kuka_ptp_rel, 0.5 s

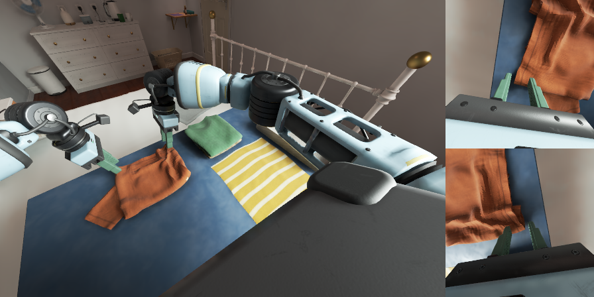R joints 120 12 -92 54 -78 82 -54, 642 -65 833, -7 23 -97, 100 8 -6, 36. L joints 121 23 -93 68 -79 78 -41, 626 114 831, -4 -23 -97, -99 -9 6, 36. Torso joints 333. Base. Head -31 49. Camera 205 -41 1231, 56 -34 -75, -52 -85 0

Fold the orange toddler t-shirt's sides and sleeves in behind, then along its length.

R: PTP_REL {A1 -0.72, A2 -0.19, A3 -0.21, A4 -0.31, A5 -0.31, A6 -0.66, A7 -0.25}
L: PTP_REL {A1 -0.77, A2 -0.11, A3 -0.21, A4 -0.21, A5 -0.40, A6 -0.71, A7 -0.21}
